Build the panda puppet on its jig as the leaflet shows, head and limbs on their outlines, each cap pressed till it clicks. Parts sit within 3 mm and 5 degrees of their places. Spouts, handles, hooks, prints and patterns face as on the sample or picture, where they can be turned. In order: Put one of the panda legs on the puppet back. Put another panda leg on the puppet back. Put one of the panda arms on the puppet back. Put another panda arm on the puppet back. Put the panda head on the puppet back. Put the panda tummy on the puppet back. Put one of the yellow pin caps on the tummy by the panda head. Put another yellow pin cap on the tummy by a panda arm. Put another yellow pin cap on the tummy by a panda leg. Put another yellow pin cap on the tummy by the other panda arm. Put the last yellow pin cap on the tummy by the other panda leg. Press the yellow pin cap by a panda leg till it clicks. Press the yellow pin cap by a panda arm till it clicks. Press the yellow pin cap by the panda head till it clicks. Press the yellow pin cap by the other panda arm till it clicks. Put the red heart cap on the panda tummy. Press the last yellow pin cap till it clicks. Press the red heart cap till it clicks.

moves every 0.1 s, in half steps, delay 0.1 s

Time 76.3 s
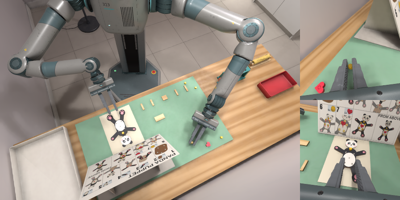C566 R456721333536565433412500453030e347679375 L558735290460560430413500550012e612640396

R595480596500466500500e559498465 L396458552495526504500
R605484594500464500500e571500462 L381462561495530504500
R609488590501462502500 L375468564495532504500
R615490583503460501500 L371474563497534503500
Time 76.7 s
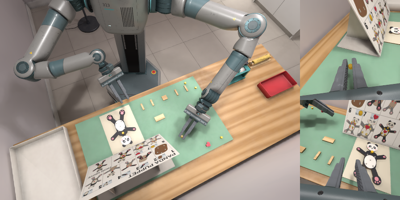C566 R473718348548565441423500436030e359679368 L540729299448557436422500563012e611636396

R617494577503460501500e587498464 L365482561499534503500
R623500571502460499500e590498467 L363490556500532500500
R625504565500460500500e594498470 L362494548500530500500
R625510556500460500500e594498474 L362502539502528499500
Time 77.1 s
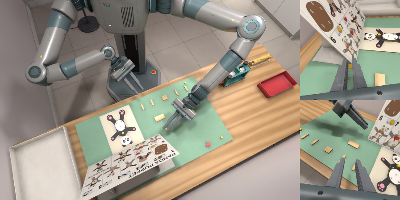C566 R494718360560566455440500420030e375679362 L518727308437556446435500576012e606634390

R627512551500462500500e595500478 L361508533502528499500
R631516545502464499500e599496481 L362514524501526497500e421504419
R631518541502464499500e598496485 L364518518501522497500e410502415
R629522535500466500500e598496490 L364520509502520495500e399502413
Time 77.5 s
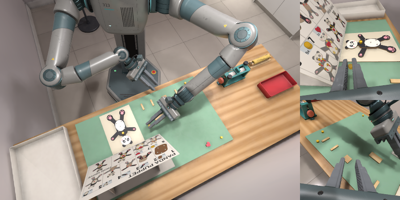C566 R517721368568567469459500409030e392678358 L495730312430558457448500585012e593633377

R627524531500468500500e601496495 L367522501502518495500e392506419
R628528527500470500500e602494499 L374522496502516495500e394512428
R627530525500472500500e604492502 L388522493501512497500e403518438
R628530522500472500500e606492508 L409518492501510497500e423520455
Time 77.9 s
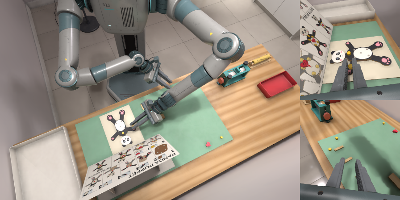C566 R539726373572567482476500403030e411677358 L474734312428560465456500590012e575634364

R628532522500474500500e608490512 L433512492e444518468
R627534521500474500500e610490517 L462506497e470516482
R626534519499476498500e613486523 Le488512492
R618534516499478498500 L495498502
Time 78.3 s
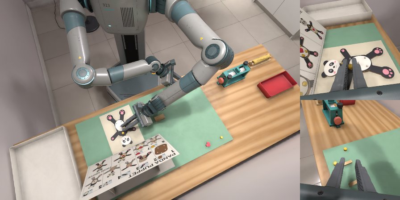C566 R561732376573568494492500400030e430675360 L465736310427561467459500591012e568635360

R607530514499482498500
R585524511500486500500
R560516508500490500500
R534508503
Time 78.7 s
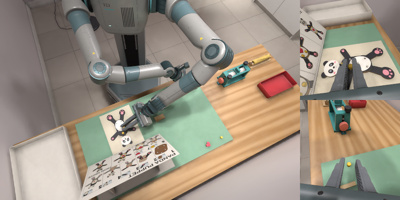C566 R577737378574568501501500400030e445673365 L465736310427561467459500591012e567635359

hold
hold
hold
hold
hold
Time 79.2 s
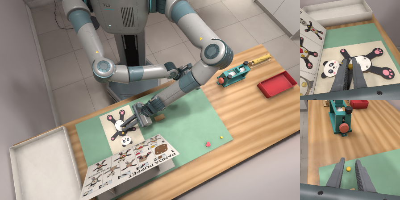C566 R579737378574567502502500400030e447673366 L465736310427561467459500591012e567635359

hold
L499498503
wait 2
R499508503 L499504503
R498518505 L499510503
R498526505 L499516503
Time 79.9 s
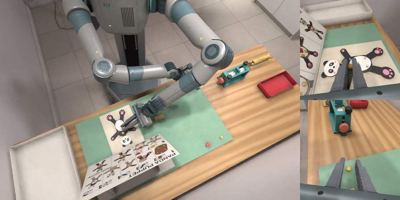C566 R579739378574568502502500400030e447674366 L465737310427561467459500591012e568636359

R497526503e504512505 L499516503e504526498
R499520503 L498512501e504524498
R498512501 Le504518500
Le504516500
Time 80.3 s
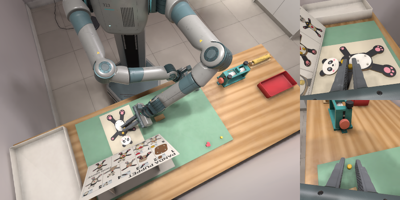C566 R579742378574567502502500400030e448676367 L465739310427560467459500591012e568638359

L497500503e504512500
Le502512499
R497498503500500500470 L497500503500502500510e503508501
L497500503500502500506e503508501
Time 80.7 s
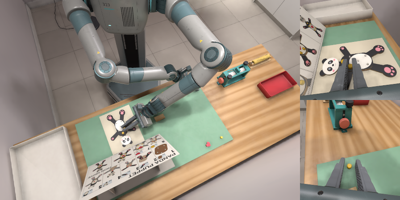C566 R579743378574568502502500400030e448676367 L465740310427560467459500591022e568638359

Le505506502
R498496501
hold
hold
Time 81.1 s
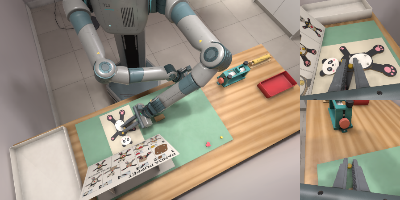C566 R579743378574567502502500400013e448676367 L465740310427560468459500591018e567638359

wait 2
L499476503
L503458503500498500500
L522448501500494500500
L549454498500486500512
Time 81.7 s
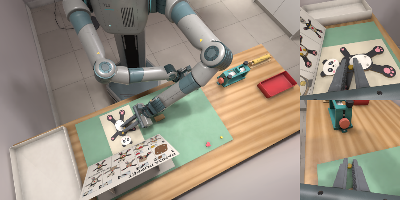C566 R579743378574567502502500400013e448676367 L466736310427560467459500591018e568633360

L585464495500478500500e553458536
L613470490500472500500e573470547
L631478490500470500500e593492557
R499494503 L637480488500468500500e601500567
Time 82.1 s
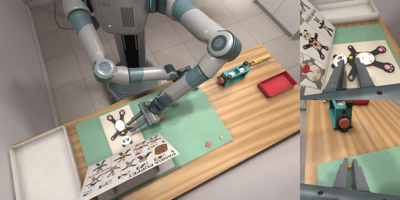C566 R579743378574567502502500400013e448676367 L480730309432560458448500585030e578626367

R499478503 L638482490500466500500e605514574
R494458501 L637484488499466498500e599520577
R474448492 L638488490499466498500e596524580
R450452480500498500500 L637490488499466498500e587524580
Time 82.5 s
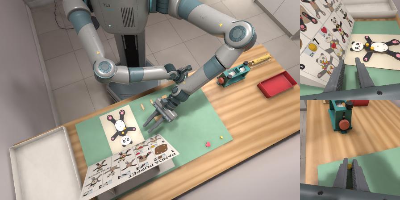C566 R579739378574568502502500400013e446673365 L504727306441560446432500573030e596628380

R419460464500496500500 L639494489500466500500e578526579
R393466451 L639498487500466500500e571528578
R379470444500496500500 L641500488500466500500e565528578
R374472442500494500500 L639502489499466498500e556530572
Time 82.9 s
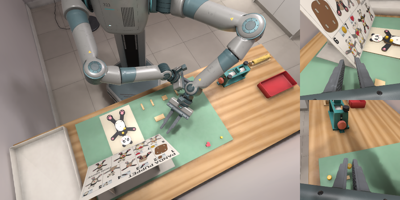C566 R565732371574568502503500400013e431667359 L528727304453560435419499559030e609632394

R372478443 L639504489499466498500e550532570
R371480441500494500500 L639506489500466500500e548538570
R369486442 L641510488500466500500e542546567
R371486441500494500500 L641514488500466500500e536550563
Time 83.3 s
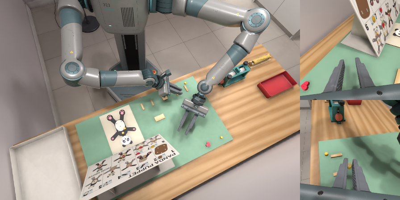C566 R544729361574567504506500400013e409660354 L552728302467560427409499541030e618638407

R372492443 L640516491499466498500e534554562
R371494441500494500500 L640518491499466498500e529556555
R371498441 L640520491500464500500e522552545
R371502441500496500500e424520511 L640524491500466500500e516550537
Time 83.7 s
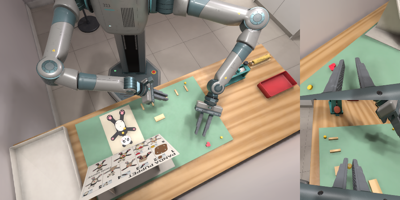C566 R522727350574567506509499400013e389658355 L576731299482560422403500523030e623647417

R371506441500496500500e390550529 L631524490500468500500
R373508440500494500500e394554533 L619522492499470498500
R369514442 L593518494499476498500
R371516441500494500500 L568512496499482498500
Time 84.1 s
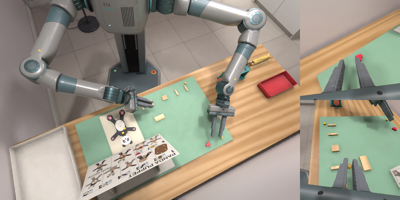C566 R501729340573568508511500401013e370665361 L598736298496560420400499504030e625652421

R373518440 L540506498
R375522444500494500500
R382524445 L503498501
R391524450500496500500
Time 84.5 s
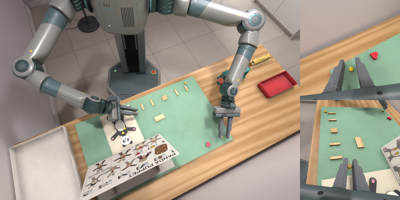C566 R479732330573567511514500401013e357672367 L606737297501560420400500499030e625653421

R413520462
R437514471
R465508485
hold
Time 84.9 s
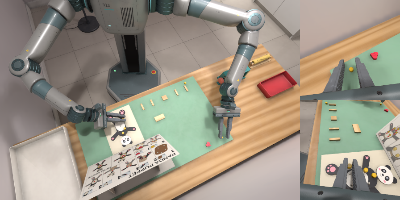C566 R465736323573567512516500401013e352675370 L605737297501560420400500498030e625653421

R496500500
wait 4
L498496501
hold
hold
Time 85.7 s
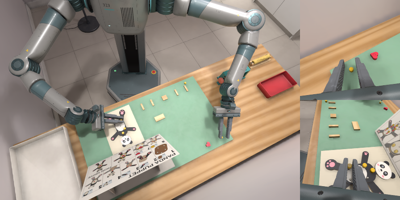C566 R464736322573568512515500401013e352675371 L605737297501560420400500499030e625653421

R496502502 L496504502
R496508502 L496514502500498500500
R496514502 L496522502
R496514502 L499526503
R498512501 L499518503
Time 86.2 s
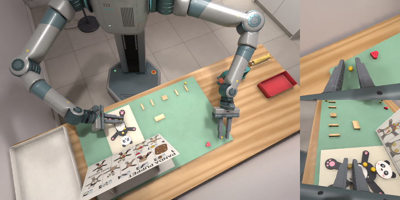C566 R464738322573567512516500401013e352676371 L605740297502560420400500498030e624655420

L499510503
R499502503
L498498501
L498498501
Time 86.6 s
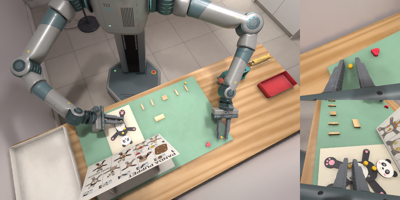C566 R464739322573568512516500401013e352677371 L605742297502560420400500498030e624655420

R499498503500500500510 L498498501500500500470
R499498503500500500506
hold
hold
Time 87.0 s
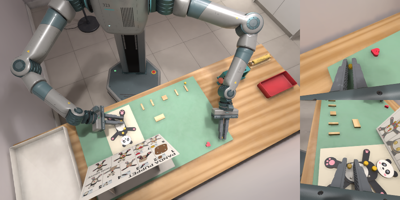C566 R464739322573568512516500401019e352677371 L605743297502561420400500498013e624655419

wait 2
R498478501e502484495 L499476503
R502460504 L493456503500502500500
R517448514499498498500 L471446504500510500500
R538454531500494500511 L440452507500520500500
R567462549500490500500 L403460508500532500500
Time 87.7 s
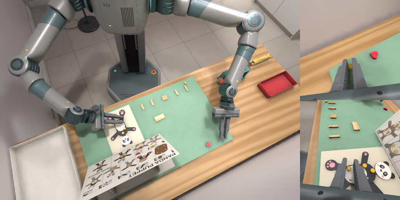C566 R465734323573567512516500401019e352673370 L603736297500561420400500501013e625652421

R588470562500488500500 L372466508500540500500e495484483
R603474570500488500500 L354470510500548500500e491490475
R605478574500488500500 L346474513500550500500e486490467
R607482575500488500500 L344476512498550501500
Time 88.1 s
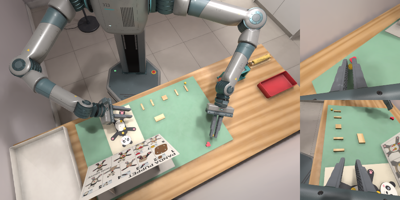C566 R480729333572568517522500403030e361670365 L582731298482561423403500523013e624650419

R607484575500488500500 L341480511499550503500
R608490577500488500500 L344484512500550500500
R605492574499488498500 L348486512500550500500
R595496567499490498500e585496476 L363488512500546500500
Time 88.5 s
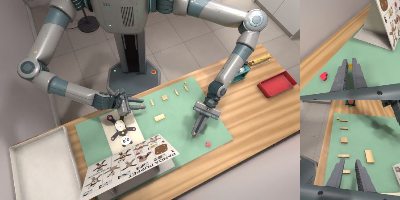C566 R499727346570568522529500404030e374668360 L556728300459560431414500551013e619642408

R584498561499490498500e576492480 L379492512500540500500
R580500557500492500500e576494484 L387494510500538500500e437450416
R586502561500490500500 L377496513500540500500e434466415
R595506567500490500500 L361498513500544500500e425474409
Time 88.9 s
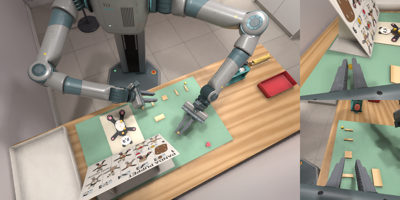C566 R514727356569568526535500406030e388667356 L535727301444560443428500570013e609633394

R604510572500488500500 L350504516502548499500e413480403
R607512575500488500500 L347506515500550500500e407490403
R607516573498488501500 L349506514500550500500e408504409
R605520574497488499500 L351508513500548500500e408522414
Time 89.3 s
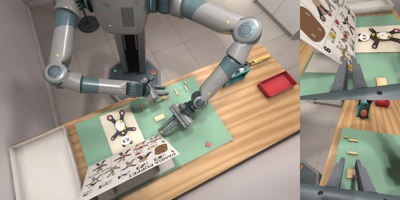C566 R532729367567568531541501409030e406668355 L510728303431560461451500587013e595631378

R605522574497488499500 L351512515500548500500e408532420
R602524573499488498500 L351516515500548500500e405544424
R596526569500490500500 L353518514500548500500e403554429
R586526563500492500500 L357520513500546500500e401564434
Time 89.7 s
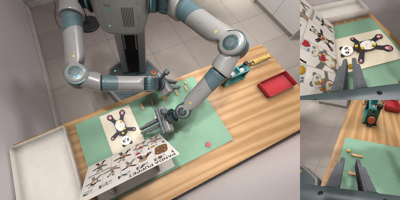C566 R550733379564568535548500412030e425672358 L485730305422560482478500597013e579636365

R568522551500494500500 L366522513500542500500
R548514536499494498500 L379520512498538501500
R527508521 L403516512498530501500
L429510507498522501500
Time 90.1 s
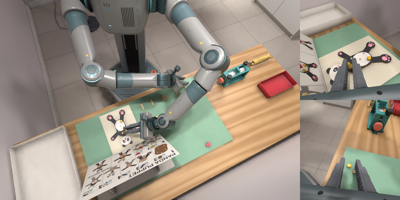C566 R562737387563568538552500415030e436675362 L463734307420560502503500600013e562645356

L461506506
R499498503
hold
L499496503500500500500
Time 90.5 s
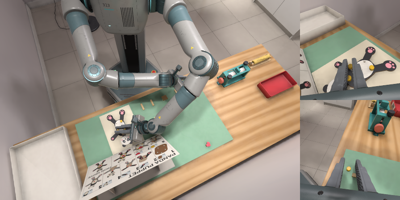C566 R563737388563568538552500415030e437675362 L456736308421560508510500599013e557647355

hold
L498498501
R496504502 L498502501
R499512503498500501500 L501508502
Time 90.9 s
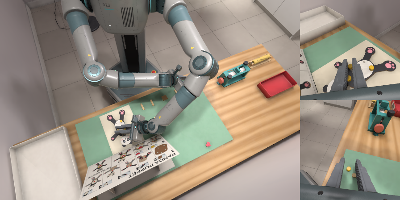C566 R563737388563568538552500415030e437675362 L457736308421560508510500599013e557647354

R499522503 L501514502
R499524503 L501516502
R497522503 L499514503
R497514503 L499508503
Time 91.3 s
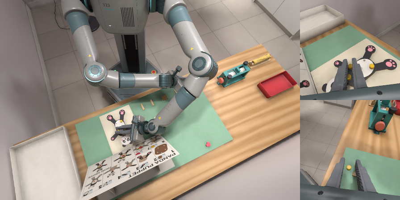C566 R563741388563568538552500415030e437678363 L457738308420560508510500599013e557649354

L499504503
R499502503
R499500503500500500470 L498498501500500500510
L498498501500500500506
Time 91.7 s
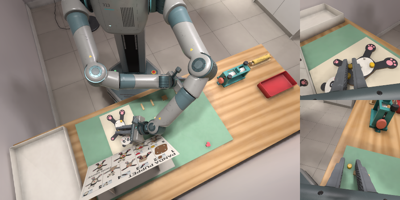C566 R563743388563568538552500415030e437679364 L457739308420560508510500599013e557650354

R498498501
hold
hold
hold
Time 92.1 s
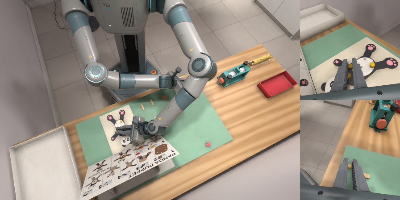C566 R563743388563568538552500415012e437679364 L457739307420560508510500599018e557650354

hold
hold
R497478503 L497478503
R494458501500502500500 L502460505
R477446488500506500500 L522450510498500496500
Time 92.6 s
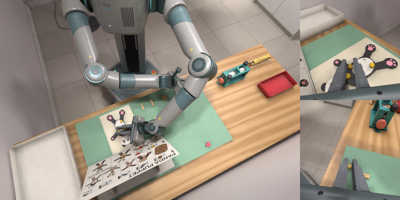C566 R563740388563568538552500415012e437677363 L457737308420560508510500599019e558648355

R456450474500510500500 L552456519499498492525e546456519
R427460453500518500500 L586466528499498487500e570462530
R405466439500522500500 L615474533499498483500e591470543
R391470430500526500500 L632480532500500480500e596478550
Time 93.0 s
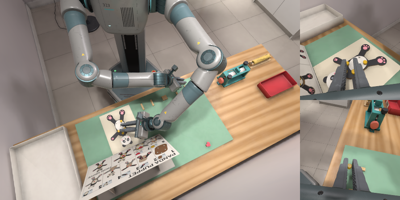C566 R553733381566568532544500410012e425668358 L469731311424565507509500600019e569640359

R385474428500528500500 L638482527499502478500e593486553
R383476427502528499500 L641484519498504477500e583496551
R383480427502528499500 L644484509498506475500e575498550
R382484425501528502500 L645488502497508473500e558494542
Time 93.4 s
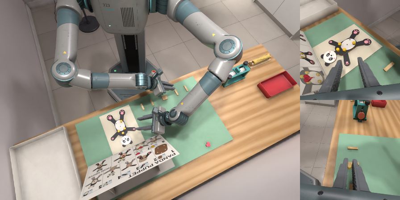C566 R533729368570568521528500404012e404660354 L493728314433574507510500599044e585637369

R383488427500528500500 L645490493498510470500e547500536
R382492425500528500500 L644492485497512469500e531498526
R382494425500528500500 L644496476497512469500e518498516
R382498425500528500500 L641498469495514469500
